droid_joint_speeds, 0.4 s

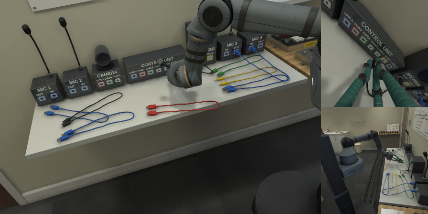R joints -64 72 78 89 66 -63 96, 668 -116 817, 56 -69 -45, 28 -36 89, 15. Torso joints 763. Base. Camera 268 745 1389, 38 -68 -63, -91 -40 -11

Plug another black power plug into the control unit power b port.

[0.23, -0.14, 0.03, -0.18, 0.01, 0.15, -0.20, 0.95, 0.000, 0.000, 0.000, 0.000]
